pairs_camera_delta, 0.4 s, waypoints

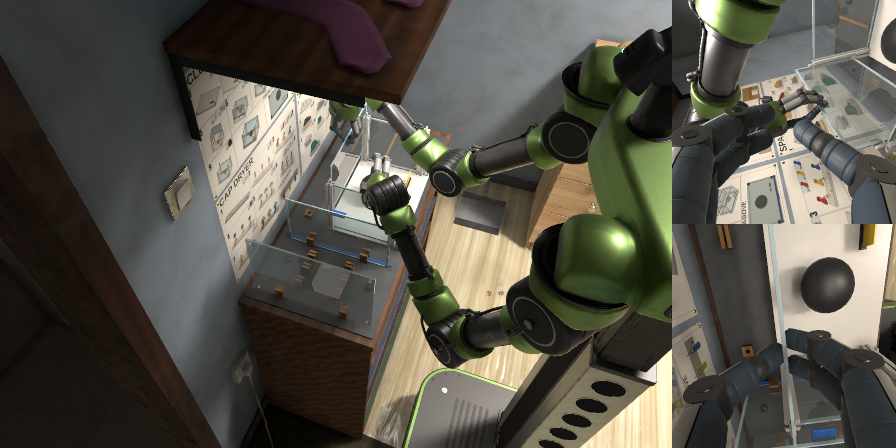R 32 -263 1565, 8 63 77, 93 23 -29, 0, tips 0 -7 145, 12 7 146, -12 8 146. L 106 -154 1329, 6 -64 77, -30 72 62, 15, tips 0 16 145, 12 -15 146, -12 -15 146. Base. Camera 2105, 0 -65 -76

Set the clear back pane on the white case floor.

R: position x=+1 y=+37 z=+44 rotation rx=+0.2 ry=-0.1 rz=+0.1 thumb thumb_x=+0 thumb_y=+19 thumb_z=-9 index index_x=+0 index_y=-23 index_z=-13 middle middle_x=+0 middle_y=-18 middle_z=-10 | L: position x=+0 y=+0 z=+0 grip=-1 index index_x=+0 index_y=+0 index_z=+0 middle middle_x=+0 middle_y=+1 middle_z=+0 | base forward=+0 left=+0 turn_left=+0.0
